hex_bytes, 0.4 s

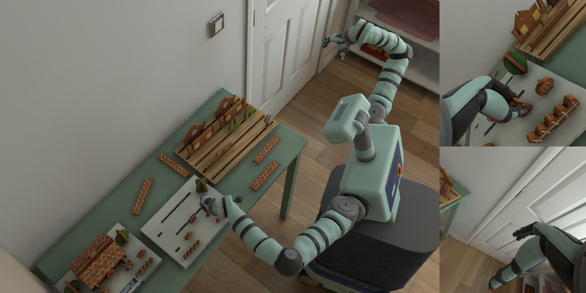R 421 1352 1360, 0 100 0, -59 0 80, 81, tips 13 -10 103, 18 89 104, 3 90 105. L -101 1586 761, -3 100 0, 73 2 -68, 4, tips 13 -29 104, 18 -46 105, 3 -46 105. Base. Camera 1647, -3 83 55, 100 4 0

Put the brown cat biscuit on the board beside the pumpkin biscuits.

800800800800800800000800800800800800800800800800800800800800800800DD37FE8508108027B18097FF7C280A800800800
